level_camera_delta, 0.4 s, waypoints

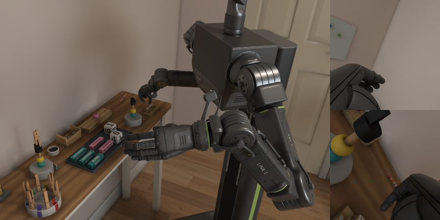R -55 782 1456, 13 94 30, -92 0 40, 10, tips 13 24 104, 13 55 105, 6 37 62, -8 34 55, -18 33 50. L -31 402 595, -75 37 54, 63 17 76, 81, tips 13 10 103, 18 -89 104, 3 -89 105, -11 -90 102, -24 -88 86. Base. Camera 853, 2 49 87, 100 -5 0

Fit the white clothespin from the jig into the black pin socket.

R506547511501502500499t500500500i500500500m500499499r500500500l501500499 L500500500 B500500500
